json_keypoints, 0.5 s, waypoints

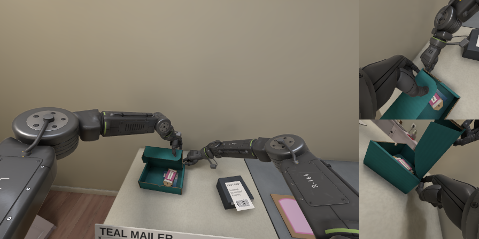R 573 -111 839, 7 23 -97, 28 93 24, 0, tips 27 65 80, 24 93 102, 5 34 54, -8 32 49, -18 32 46. L 543 -40 990, -36 -4 -93, -79 54 29, 25, tips 13 -14 104, 13 -67 105, 5 -37 62, -8 -34 55, -18 -33 50. Base. Camera 144 -10 1451, 83 -8 -56, -10 -100 0
{"right": {"points": [565.2, -138.6, 955.4, 570.2, -120.0, 836.6, 575.8, -101.4, 841.4], "thumb": [27.4, 65.4, 79.7], "index": [24.2, 92.7, 102.0], "middle": [4.7, 34.1, 53.6], "ring": [-8.1, 31.8, 49.5], "little": [-18.4, 31.7, 46.1]}, "left": {"points": [585.8, -35.8, 1101.6, 524.9, -28.0, 996.1, 560.5, -52.0, 983.3], "thumb": [12.8, -14.3, 104.3], "index": [12.5, -66.7, 104.9], "middle": [4.8, -36.8, 62.0], "ring": [-7.9, -33.9, 55.2], "little": [-17.7, -32.7, 49.7]}, "base": [0.0, 0.0, 0.000]}

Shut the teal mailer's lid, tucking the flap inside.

{"right": {"points": [564.2, -137.7, 955.6, 569.4, -119.2, 836.8, 575.0, -100.6, 841.6], "thumb": [27.2, 66.3, 78.9], "index": [24.6, 92.3, 102.3], "middle": [4.7, 34.1, 53.5], "ring": [-8.1, 31.7, 49.7], "little": [-18.2, 31.7, 46.1]}, "left": {"points": [524.6, -10.5, 1087.8, 484.7, -17.3, 972.6, 522.8, -42.6, 970.0], "thumb": [11.8, -13.3, 104.2], "index": [12.3, -65.6, 105.9], "middle": [4.8, -36.2, 61.7], "ring": [-8.0, -33.5, 54.9], "little": [-17.5, -32.7, 49.7]}}
